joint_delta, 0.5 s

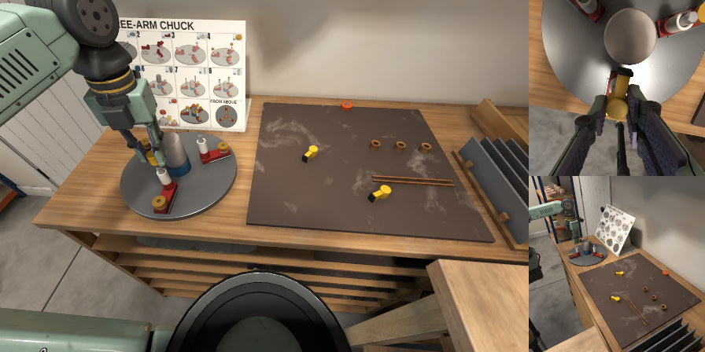R joints -92 110 69 112 63 100 -30, 576 208 1002, 0 0 -100, 7 -100 0, 22. Torso joints 613. Camera 232 -4 1337, 63 -4 -78, -6 -100 0

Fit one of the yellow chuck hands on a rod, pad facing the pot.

R498492510510510491499492
